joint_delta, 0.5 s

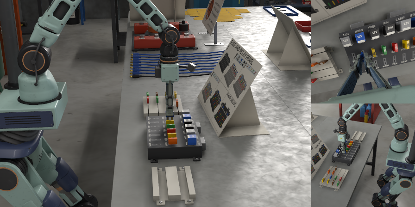R joints -6 30 2 110 -2 40 9, 482 60 892, -1 -1 -100, 0 -100 1, 8. Torso joints 352. Base. Camera 387 -1618 1558, 2 93 -36, 100 -4 -3

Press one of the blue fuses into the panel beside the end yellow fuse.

R500529499507499465500492
